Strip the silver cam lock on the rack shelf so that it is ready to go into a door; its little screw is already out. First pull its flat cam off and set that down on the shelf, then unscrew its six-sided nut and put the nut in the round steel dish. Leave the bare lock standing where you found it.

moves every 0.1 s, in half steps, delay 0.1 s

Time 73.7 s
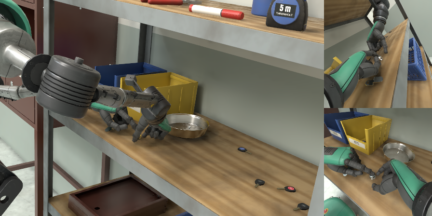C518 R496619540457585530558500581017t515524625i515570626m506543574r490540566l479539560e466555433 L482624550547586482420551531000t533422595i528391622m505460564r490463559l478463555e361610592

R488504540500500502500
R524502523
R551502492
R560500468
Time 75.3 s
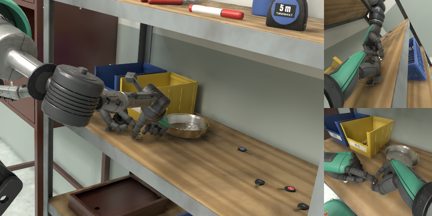C518 R498619544457585531559501581019t516522625i515569626m506543574r490540566l479539560e468560436 L482624550547586482419551531000t533422595i529390621m505460564r490463559l478463555e361610592

R479504481
R455502507
R448502532
R461502547 Li497524505
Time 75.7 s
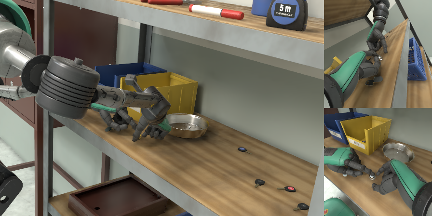C518 R496619540457585531559500581017t515524625i515570626m506543574r490540566l479539560e466555433 L482624550547586482420551531000t533422595i529390622m505460564r490463559l478463555e361610592

R488504540e511524519
R524500523
R551500492
R560502468
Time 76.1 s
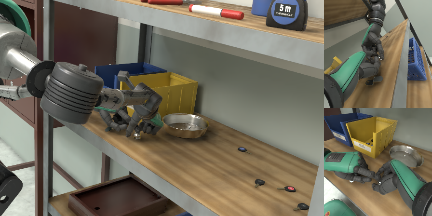C518 R493619547457585531559500581017t515524625i515569626m506543574r490540566l479539560e468559436 L482624550547586482420551531000t533422595i529390621m505460564r490463559l478463555e361610592

R546500456
R518502461
R481502481
R455502507
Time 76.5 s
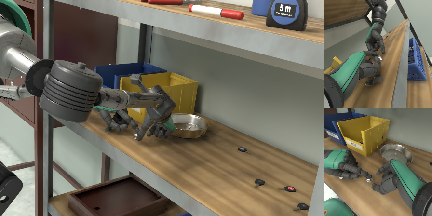C518 R501619539457585531559500581017t515524625i515569626m506543574r490540566l479539560e467556434 L483624550547586482420551531000t533422595i529390622m505460564r490463559l478463555e361610592

R446502533
R461502547
R488504540
R524502523
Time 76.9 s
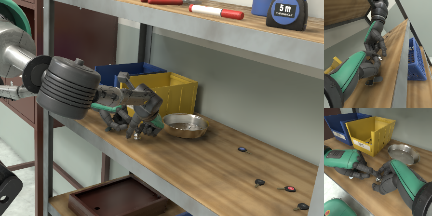C518 R491619544457585531559500581018t515524625i515571626m506543574r490540566l479539560e467556434 L482624550547586482420551531000t533422595i529390622m505460564r490463559l478463555e361610592

R551502492
R560500468 Li498524504
R546500456
R518502461
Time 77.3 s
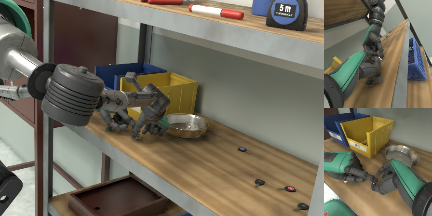C518 R498619544457585531559500581019t516522625i515569626m506543574r490540566l479539560e468559436 L482624550547586482420551531000t533422595i529390621m505460564r490463559l478463555e361610592

R479502483
R453500508 Li497525505
R446502533
R461502545
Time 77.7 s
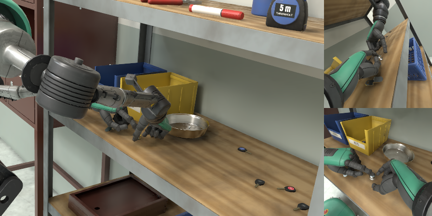C518 R496619540457585531559500581017t515524625i515570626m506543574r490540566l479539560e466555433 L483624550547586482419551531000t533422595i529391621m505460564r490463559l478463555e361610592

R488504540
R524502523
R552500494
R560500468 Li497525506
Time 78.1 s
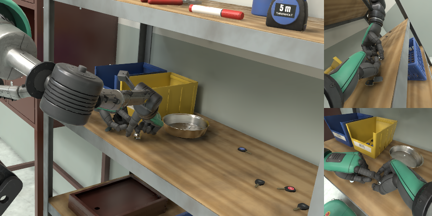C518 R493619547457585531559500581017t515524625i515569626m506543574r490540566l479539560e468559436 L483624550547586482419551531000t533422595i529391621m505460564r490463559l478463555e362610592

R546500456
R518502459 Li497524506
R479502483
R455502507
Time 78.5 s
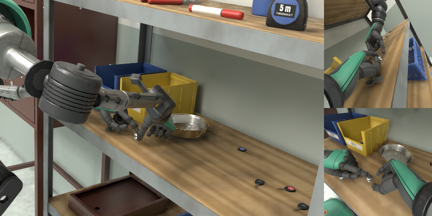C518 R500619539457585531559500581017t515524625i515569626m506543574r490540566l479539560e467557434 L483624550547586482419551531000t533422595i529390621m505460564r490463559l478463555e361610592

R448502532
R461502545
R488504540
R524502523
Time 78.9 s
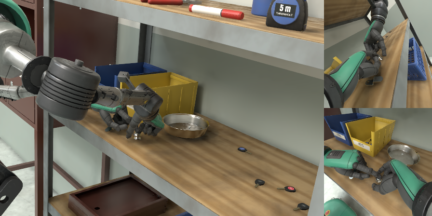C518 R491619544457585531559500581018t515524625i515571626m506543574r490540566l479539560e467557434 L482624550547586482419551531000t533422595i529390621m505460564r490463559l478463555e361610592

R551502492
R560502468
R546500456
R522500458
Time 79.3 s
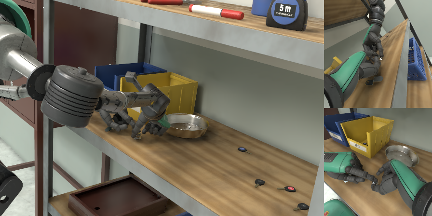C518 R498619544457585531559500581019t516522625i515569626m506543574r490540566l479539560e468560436 L482624550547586482419551531000t533422595i529390621m505460564r490463559l478463555e361610592

R506502475 Li497525505
hold
hold
Li498524505
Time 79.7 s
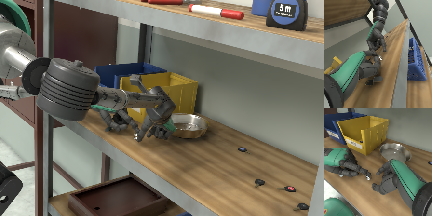C518 R501619538457585531559500581017t515524625i515569626m506543574r490540566l479539560e466556434 L483624550547586482420551531000t533422595i528390621m505460564r490463559l478463555e361610592

R498502502
R477502508
R454502517
R449502534
R461502545
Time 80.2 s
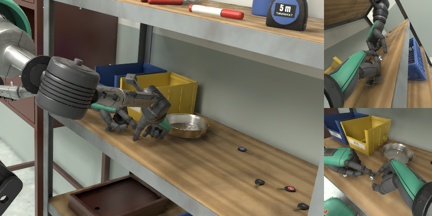C518 R496619540457585531559500581017t515524625i515570626m506543574r490540566l479539560e466555433 L483624550547586482420551531000t533422595i529391622m505460564r490463559l478463555e361610592

R488504540e511524519 Li497523504
R526500522
R551500492
R558502469 Li497524505
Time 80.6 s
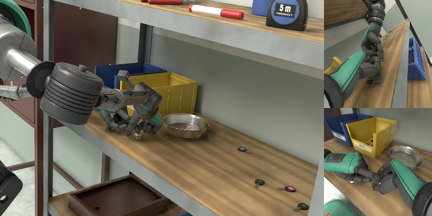C518 R493619547457585531559500581017t515524625i515569626m506543574r490540566l479539560e468559436 L483624550547586482419551531000t533422595i529390621m505460564r490463559l478463555e361610592

R546502456 Li497525505
R518502461
R481502481
R455502507 L499530504
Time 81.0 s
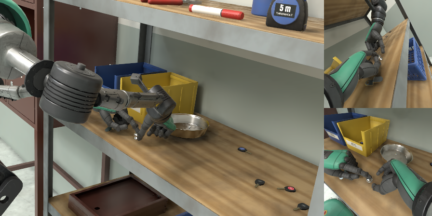C518 R501619540457585531559500581017t515524625i515569626m506543574r490540566l479539560e467557434 L483624550547586482419550531000t533422595i529390621m505460564r490463559l478463555e361610592

R446502533 Li497525505
R461502545
R488504540 Li498526506
R524500523
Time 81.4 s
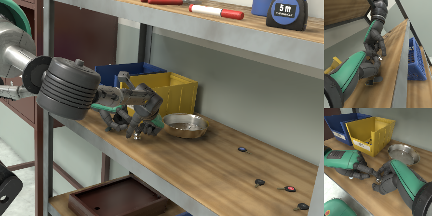C518 R491619544457585531559500581018t515524625i515571626m506543574r490540566l479539560e467557434 L483624550547586482419550531000t533422595i529390621m505460564r490463559l478463555e362610592

R552500494
R560500468 Li497525506
R545502454
R518502459
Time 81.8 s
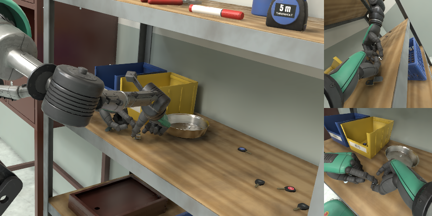C518 R498619544457585531559500581019t516522625i515569626m506543574r490540566l479539560e468560436 L483624550547586482419550531000t533422595i529390621m505460564r490463559l478463555e362610592

R479502483 Li497525505
R455502509
R448502532
R461502545
